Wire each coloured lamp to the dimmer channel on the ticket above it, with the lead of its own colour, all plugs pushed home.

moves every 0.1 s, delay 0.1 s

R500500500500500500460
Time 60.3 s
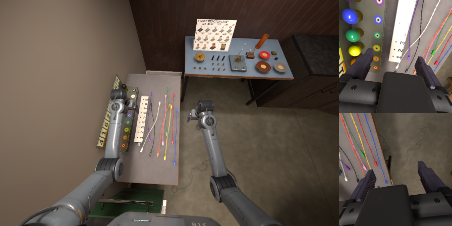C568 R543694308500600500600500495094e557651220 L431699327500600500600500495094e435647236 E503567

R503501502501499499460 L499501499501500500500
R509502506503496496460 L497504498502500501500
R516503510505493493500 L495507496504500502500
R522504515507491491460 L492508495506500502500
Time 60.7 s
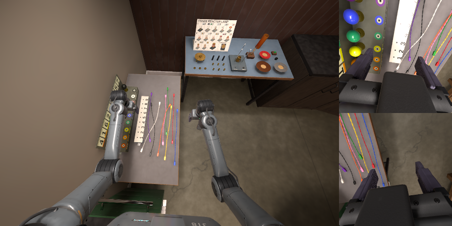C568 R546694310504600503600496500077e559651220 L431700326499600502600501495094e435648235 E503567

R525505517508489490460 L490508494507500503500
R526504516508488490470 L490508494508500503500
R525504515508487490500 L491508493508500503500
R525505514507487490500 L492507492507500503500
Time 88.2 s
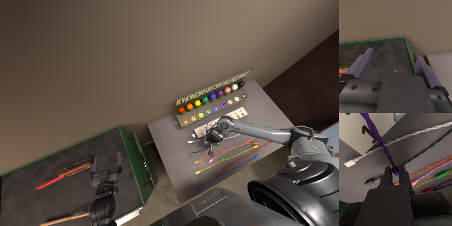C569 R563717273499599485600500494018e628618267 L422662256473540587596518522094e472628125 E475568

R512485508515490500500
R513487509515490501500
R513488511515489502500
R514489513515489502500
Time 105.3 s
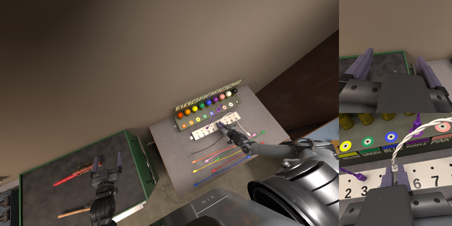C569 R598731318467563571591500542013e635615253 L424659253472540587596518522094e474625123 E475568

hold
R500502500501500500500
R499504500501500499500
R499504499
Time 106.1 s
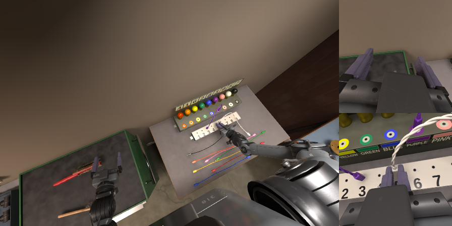C569 R598733318468562571591499542013e633617252 L424659253472540587596518522094e474625123 E475568

R499512495497500498500
R500513494496500498500
R500515493
R499512493496500499500
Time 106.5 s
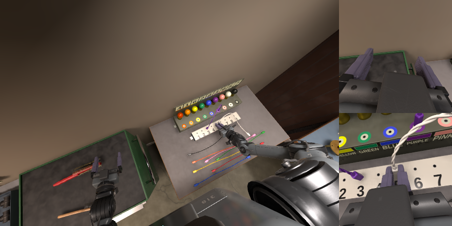C569 R597735317468563571591498542013e632619252 L424659253472540587596518522094e474625123 E475568

R499510493
R500506496498500499500
R500501498500500500500
R500500499
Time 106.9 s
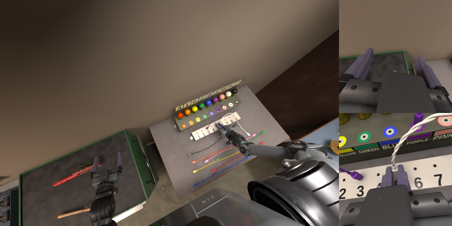C569 R597735317468562571591499542013e632619251 L424659253472540587596518522094e474625123 E475568

hold
hold
R500500499500500500513
L500500500
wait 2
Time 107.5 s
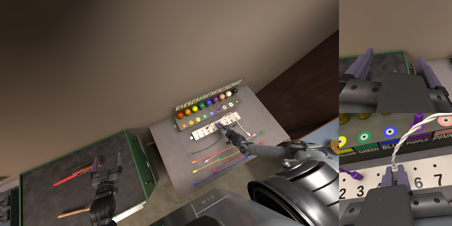C569 R597735318468562571591499542013e632619251 L424658253472540587596518522094e474625123 E475568

hold
hold
hold
hold
R504496492496499499500
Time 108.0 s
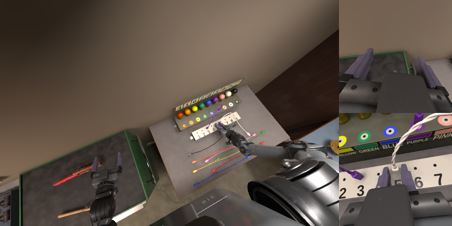C569 R597735317468563571591499542026e632619251 L424658253472540587596518522094e474625123 E475568

R510491483491498497500
R519486477488498495500
R523481475485498493500
R528479477483497492500
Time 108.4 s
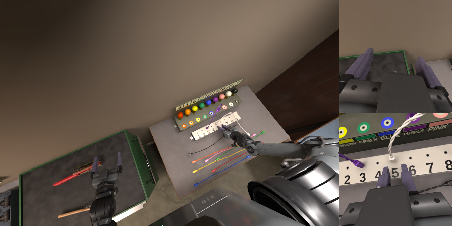C569 R603730309470574560590500544026e639609254 L424658253473540587596518522094e474625123 E475568

R532479482483496492500
R534480485483497491500
R536481488483497491500
R536482491484496491500
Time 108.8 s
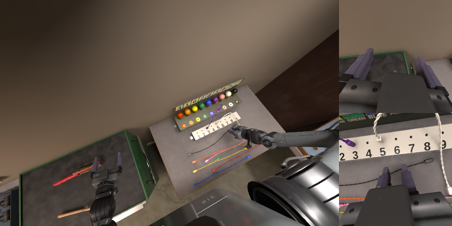C569 R618721301479590538588500548026e645586264 L424658253473540587596518522094e474625123 E475568

R537483494484497491500
R536486495483497491500
R536487497483497490500
R536488499484497490500
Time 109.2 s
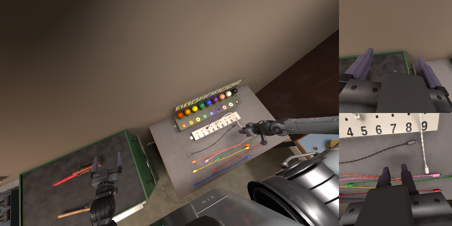C569 R634713298492599514585500553026e645572270 L424658253472540587596518522094e474625123 E475568

R536490500484497490500
R535493500484497489500
R533495501485497489500
R531498501485497489500
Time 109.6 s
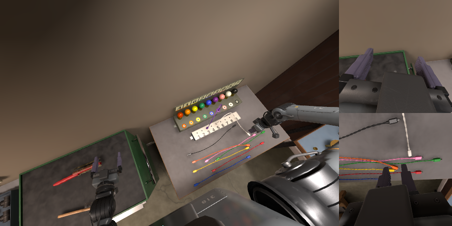C569 R652709298510599487582499557026e644574271 L424658253472540587596518522094e474625123 E475568

R529502502484498489500
R525509502484498489500
R519514501485497489500
R510515500488497491500
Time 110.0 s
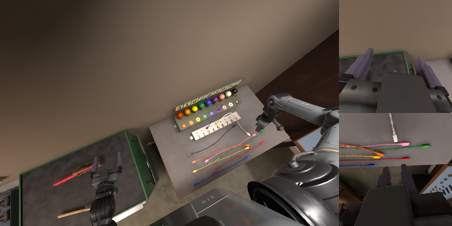C569 R663711299524592468580500560026e640589272 L424658253472540587596518522094e474625123 E475568

R503514501491498493500
R501509501495499496500
hold
R501500500
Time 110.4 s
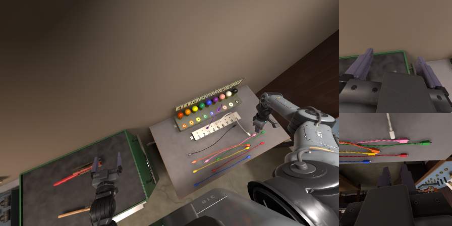C569 R664715299532585458579501562026e629604278 L424658253472540587596518522094e474625123 E475568

R500500500
hold
hold
R500504500e498503503 L500504500e500503500
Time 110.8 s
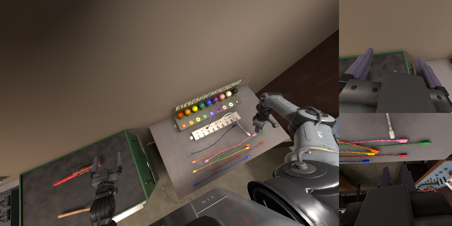C569 R664715299532585459579500562026e629604278 L424658253472540587596518522094e474625123 E475568

R500512500e498511503 L500511500e500511500
R499519500e499519501 L500519500e500518500
R500524500e496524501 L500524500e500521501
R500524500e496524502 L500523500e500520501
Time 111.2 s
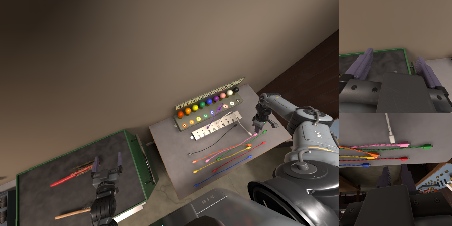C568 R660723301532585458579500561026e624610281 L420666256473540587596518522094e469631125 E475568

R499522500e498522501 L500521500e500520500
R500519500e500520500 L500520500e500520500
R501519500e500519500 L500520500e500519500
R500518500e501518500 L500518500e500519500
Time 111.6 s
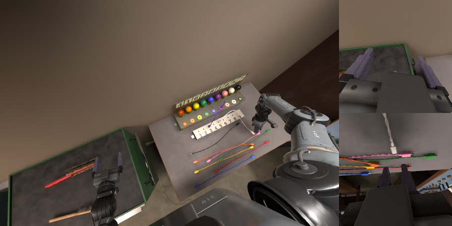C568 R665720303532585458579500562026e627608283 L424663258473540587596518522094e474627127 E475568

R500518500e500519500 L500518500e500519500
R501518500e500518500 L500518500e500519500
R500514500e504514499 L500513500e500518499
Re506507498 L500506500e500512499
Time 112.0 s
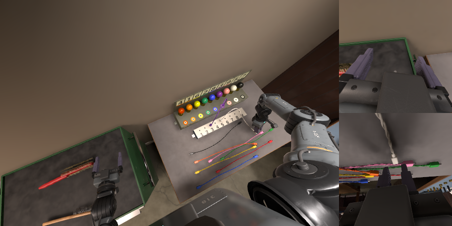C569 R665720299532585458579500561026e627608280 L424663255473540588596518521094e474627125 E475568

Le500504499
L500500500
hold
hold
R500508500499500499500
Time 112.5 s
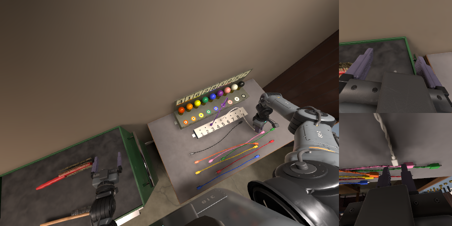C569 R663718301532585459579500562026e627607281 L422662256473540587596518522094e472628125 E475568

R500516500
R498517500
R500512500
R501506500
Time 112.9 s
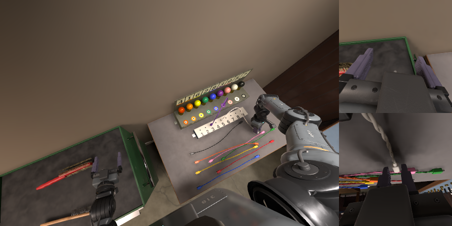C569 R662724301533585458579500562026e621613283 L422662256473540587596518522094e472628125 E475568

hold
hold
R500501501500500500474
hold
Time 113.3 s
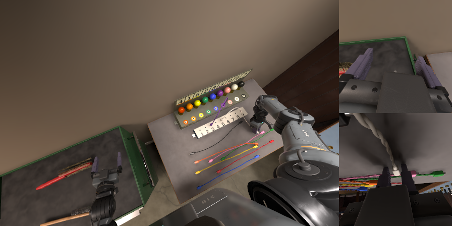C569 R663725301533584458579500562026e619614284 L422662256473540587596518522094e472628125 E475568

hold
hold
hold
hold
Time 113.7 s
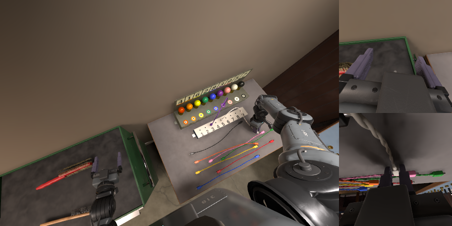C569 R663725301533584458579500562013e618614284 L422662256473540587596518522094e472628125 E475568

hold
hold
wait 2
R500494500504500502500
R500486500508500505500
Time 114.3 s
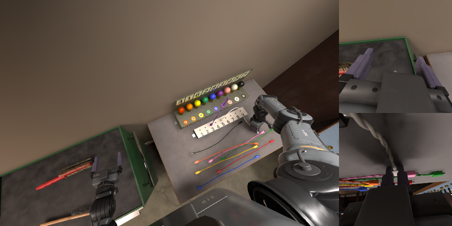C569 R663725301533585458579500562013e618614284 L422662256473540587596518522094e472628125 E475568

R503476501510500508500
R501470504513501510500
R497467507514501512500
R495467509514500512500
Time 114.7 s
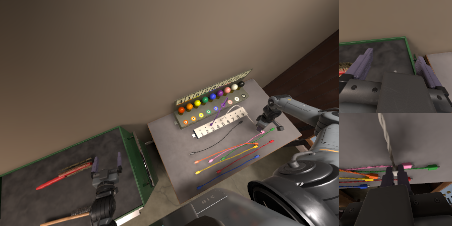C569 R663714302522594474579498561013e637596274 L422662256473540587596518522094e472628125 E475568

R493468512514500512500
R492469513514500512500
R491469515514500512500
R491470517514500512500
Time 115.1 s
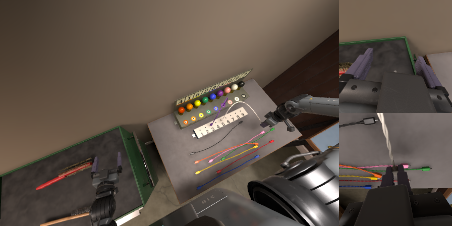C569 R660700308505600495579499561013e642568275 L422662256473540587596518522094e472628125 E475568

R490472520515500512500
R488474523515500512500
R487477526514500511500
R486481529514500511500
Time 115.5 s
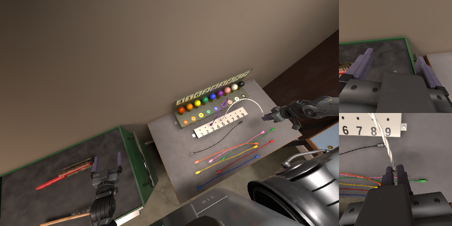C569 R655688317488598516579500561013e640553277 L422662256473540587596518522094e472628125 E475568

R484486532515500511500
R482491534515501511500
R480498535514501511500
R479504536514500511500
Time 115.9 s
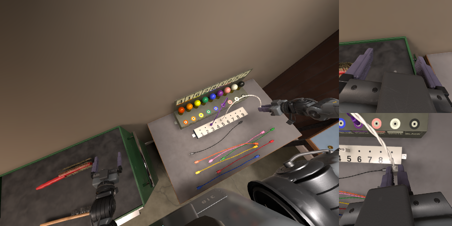C569 R648683332472588537580500560013e642554274 L422662256473540587596518522094e472628125 E475568

R479510537515500511500
R479515537515500511500
R479521536514501510500
R480525533513501509500
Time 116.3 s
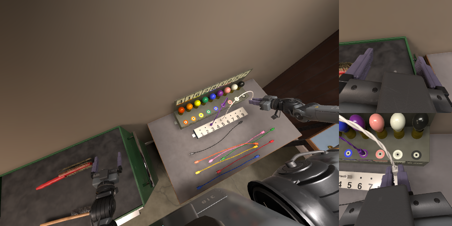C569 R638688348458572555580500561013e644571273 L422662256473540587596518522094e472628125 E475568

R483524527512501508500
R488521521510501507500
R492516515507501505500
R495512509504500503500
